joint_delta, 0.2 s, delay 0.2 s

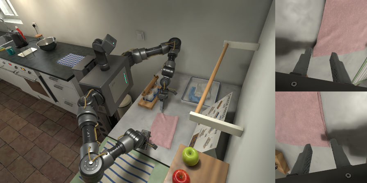R joints 87 55 -100 130 -51 0 -20, 395 -191 53, -1 53 -85, 1 -85 -53, 39. L joints 99 37 -119 131 -35 -9 -4, 390 103 53, 1 -53 -85, 2 -85 53, 38. Torso joints 671. Base. Camera 710 -715 1026, -40 64 -66, 90 41 -14

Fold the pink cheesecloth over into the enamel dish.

R574445515497417530584505 L576446517486431561589506 B500500500
